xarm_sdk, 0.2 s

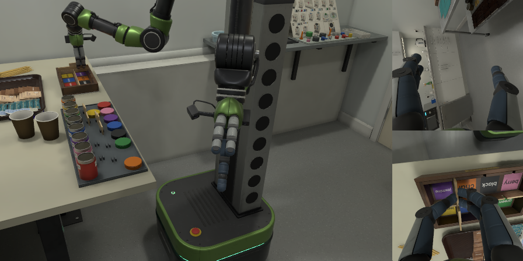R 455 -501 814, -1 10 -99, -1 99 10, 0, tips 0 -8 144, 12 6 145, -12 6 145. L 323 599 953, 48 75 -45, -25 -38 -89, 126, tips 0 75 145, 12 -74 147, -12 -74 147. Base. Camera 573 1020 1306, -36 -79 -50, -91 41 3
right.set_servo_cartesian([455.2, -500.5, 813.8, 174.0, -0.2, -179.3])
right.set_gripper_position(0)
right.move_thumb(0.0, -8.2, 144.3)
right.move_index(11.5, 6.0, 145.4)
right.move_middle(-11.5, 6.1, 145.4)
left.set_servo_cartesian([322.7, 598.7, 952.5, -117.0, 0.0, -32.8])
left.set_gripper_position(850)
left.move_thumb(0.0, 75.2, 145.4)
left.move_index(11.5, -74.1, 146.5)
left.move_middle(-11.5, -74.1, 146.5)
base.move(0.0, 0.0, 0.0)

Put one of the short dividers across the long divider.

right.set_servo_cartesian([453.4, -501.1, 810.1, 172.7, 1.0, -179.3])
right.move_thumb(0.0, 19.8, 127.3)
right.move_index(11.5, -20.6, 128.7)
right.move_middle(-11.5, -20.7, 128.5)
left.set_servo_cartesian([322.7, 598.7, 952.5, -117.1, 0.0, -32.8])
base.move(0.0, -0.2, 0.0)
